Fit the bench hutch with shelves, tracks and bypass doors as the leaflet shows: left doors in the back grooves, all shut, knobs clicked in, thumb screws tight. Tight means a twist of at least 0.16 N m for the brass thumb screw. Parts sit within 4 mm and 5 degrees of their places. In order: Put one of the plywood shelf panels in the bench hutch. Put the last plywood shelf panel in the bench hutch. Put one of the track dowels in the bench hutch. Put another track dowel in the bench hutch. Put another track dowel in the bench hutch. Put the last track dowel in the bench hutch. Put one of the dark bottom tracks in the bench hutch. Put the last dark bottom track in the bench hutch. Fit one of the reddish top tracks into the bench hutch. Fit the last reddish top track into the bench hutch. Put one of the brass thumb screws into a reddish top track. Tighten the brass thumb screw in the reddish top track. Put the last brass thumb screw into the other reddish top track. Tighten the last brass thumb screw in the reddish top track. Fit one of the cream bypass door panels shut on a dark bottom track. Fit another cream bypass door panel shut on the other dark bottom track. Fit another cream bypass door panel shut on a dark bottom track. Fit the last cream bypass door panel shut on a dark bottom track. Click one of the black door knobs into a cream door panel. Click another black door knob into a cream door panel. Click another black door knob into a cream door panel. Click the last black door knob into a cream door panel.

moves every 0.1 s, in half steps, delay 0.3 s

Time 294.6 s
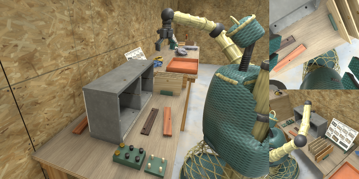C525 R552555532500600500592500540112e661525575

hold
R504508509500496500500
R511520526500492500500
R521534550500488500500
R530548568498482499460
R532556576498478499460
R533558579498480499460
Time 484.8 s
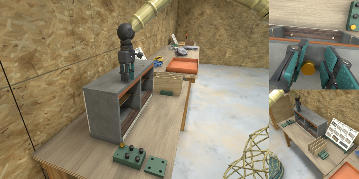C525 R487574445500600501445501416034e581451480

R470500532
R456502536
R456502536
R466502514
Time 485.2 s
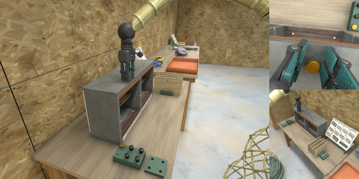C525 R485574449500600501446500416033e581452483

R481500490
R507500470
R530498464
R544498464e513464489
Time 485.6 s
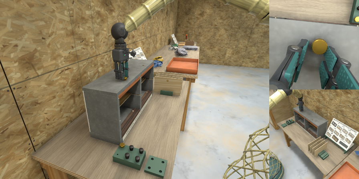C525 R478574452500600500446500416033e578457483

R543498466
R534498486
R521498511
R494500528
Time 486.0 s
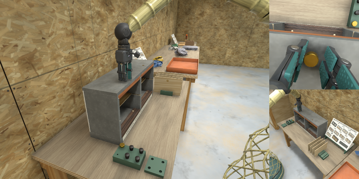C525 R485574446499600501446501416034e580451481

R470500536
R458502537
R456502531
R465502511
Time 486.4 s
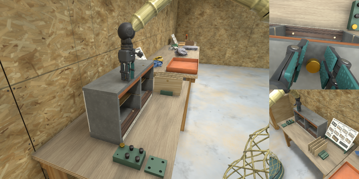C525 R485574449499600501446500416034e581452483

R481502490
R507500470
R530496464
R544496464e513466489
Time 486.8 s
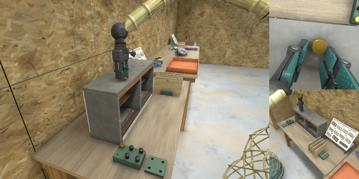C525 R478574452500600500446500416033e578457483

R546498465
R537500486
R522500509
R496500529
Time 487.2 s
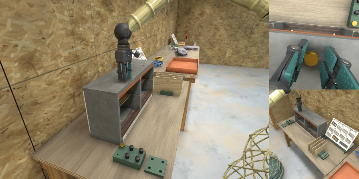C525 R485574446499600501446500416033e580451481

R470500536
R456502536
R454502535
R469502520
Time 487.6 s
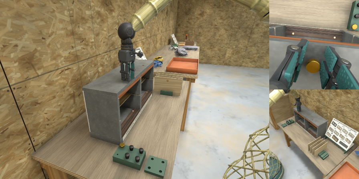C525 R485574448500600501446500416034e581452483

R488504501
R511502483
R527500474
R523496483
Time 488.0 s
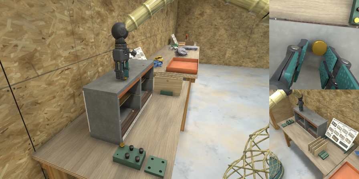C525 R479574452500600500446500416033e579457484

R510498494
hold
hold
hold
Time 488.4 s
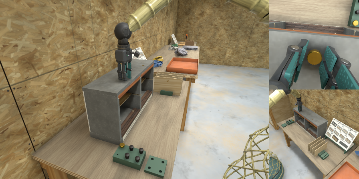C525 R483574449499600501446500416033e580454483

R501498498500500500468
hold
hold
hold
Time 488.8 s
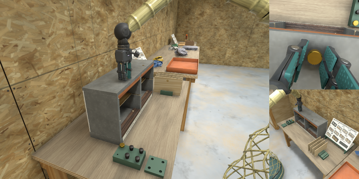C525 R483574449500600501446500416033e580454483

R503500499500504500500
R503500499500530500500e497490480
R503502499500560500500
R503502499501584498500
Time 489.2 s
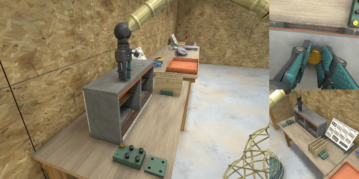C525 R482574449500600501445500416022e580454483

R503502499501600498500
R503504499501606498500e495474441
R503504499501608498500
R504504497503608499500
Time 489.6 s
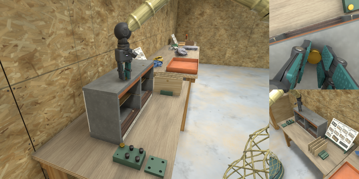C525 R482574449500600500409500458023e579450476

R504504497503606499500
R503504499501594498500e497494471
R503506499499578497500e499506506
R504506500500552500500e500508518
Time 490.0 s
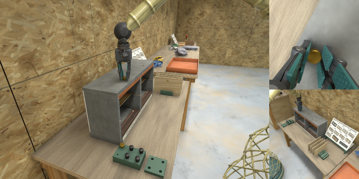C525 R482573449499600501405499533023e579445463

R504506500500526500500
R503506499499516497500e500508513
R503506499499512497500
Re500506509
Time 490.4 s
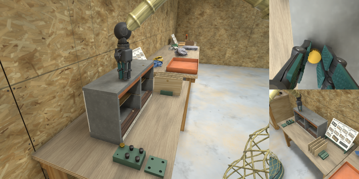C525 R482573449499600501424499565022e579445465

R503506499500504500500
hold
hold
R504506497500504500514
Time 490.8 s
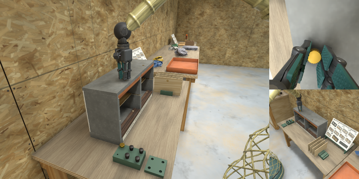C525 R482573449500600501427499569022e579446467

hold
hold
R500498500
R501486498e503498511
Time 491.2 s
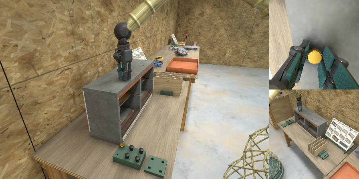C525 R483574449500600500428500570036e579446467

R499464497500498500500e512490524
R500450479501490498500e513492532
R501454446501478498500e508498520
R504466420501466498500
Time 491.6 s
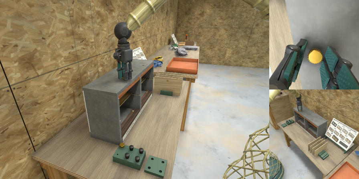C525 R483571449500600501428499569036e580445469

R502474411501462498500
R502478411502462501504
R505486414499462502500
R505494421500462500500
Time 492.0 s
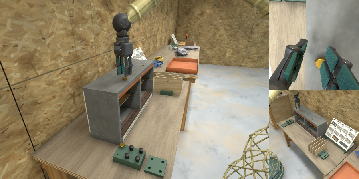C525 R483563434501600502415500552036e580444469

R505502426500462500500
R505512426500462500500
R506518429499462502500
R506526433499462502500
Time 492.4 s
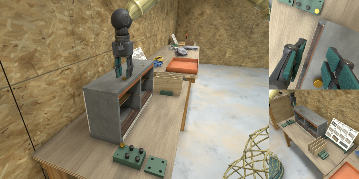C525 R484561417500600502403499526040e578445462

R505536439500462500500
R503544443500462500500
R501552446500462500500
R501560451500462500500
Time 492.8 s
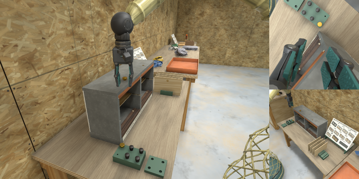C525 R485567402499600502400499497040e575450456

R500568457500462500500
R496574464499462502500
R494578469499462502500e475556478
R493582478502462501500
